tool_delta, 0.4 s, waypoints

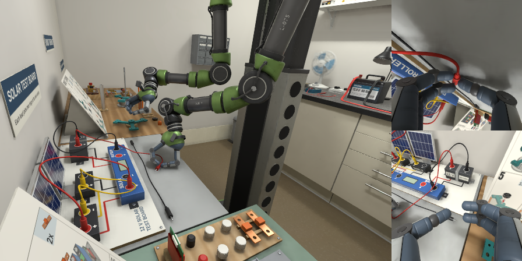R -268 285 860, -50 61 -61, -80 -7 59, 17, tips 0 -18 130, 12 17 131, -12 17 130. L -106 414 645, -39 74 -55, 92 34 -19, 4, tips 0 10 128, 12 -14 130, -12 -8 130. Base. Camera 421, 3 37 93, 100 -8 0

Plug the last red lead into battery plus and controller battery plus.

R500500500500500500501t500500500i500500500m500500500 L500500501500500500496t500497499i500504498m500503500
